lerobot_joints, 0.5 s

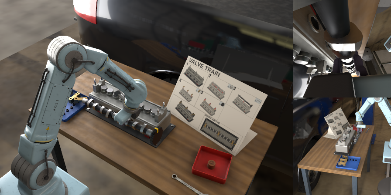R joints 3 26 -17 117 18 56 32, 478 -66 136, 0 30 -96, -100 1 0, 21. Torso joints 493. Base. Camera -224 -666 1030, 63 44 -64, 57 -82 0
{"j1.pos": 2.7, "j2.pos": 26.5, "j3.pos": -17.4, "j4.pos": 117.2, "j5.pos": 17.8, "j6.pos": 56.4, "j7.pos": 32.0, "grip.pos": 30, "t1.pos": 493.1, "forward.pos": 0.0, "left.pos": 0.0, "turn_left.pos": 0.0}

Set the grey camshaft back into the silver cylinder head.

{"j1.pos": 0.0, "j2.pos": 27.0, "j3.pos": -17.5, "j4.pos": 98.8, "j5.pos": 7.8, "j6.pos": 75.7, "j7.pos": 38.5, "grip.pos": 1, "t1.pos": 493.5, "forward.pos": 0.0, "left.pos": -0.1, "turn_left.pos": 0.0}
